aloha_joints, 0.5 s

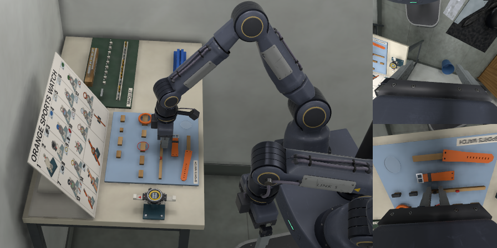R joints 11 34 0 97 -26 48 21, 478 -304 30, 0 0 -100, 25 97 0, 18. L joints -20 8 0 86 -19 93 19, 400 197 321, 0 0 -100, 0 100 0, 110. Torso joints 540. Base. Camera 763 766 1384, -21 -63 -75, -97 25 6
[-0.344, 0.138, -0.009, 1.504, -0.329, 1.617, 0.340, 1.00, 0.189, 0.591, -0.007, 1.695, -0.462, 0.840, 0.372, 0.16, 0.540, 0.000, 0.000, 0.000]

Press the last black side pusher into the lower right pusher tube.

[-0.344, 0.138, -0.009, 1.504, -0.329, 1.617, 0.339, 1.00, 0.189, 0.594, -0.007, 1.691, -0.462, 0.841, 0.372, 0.06, 0.540, 0.000, 0.000, 0.000]
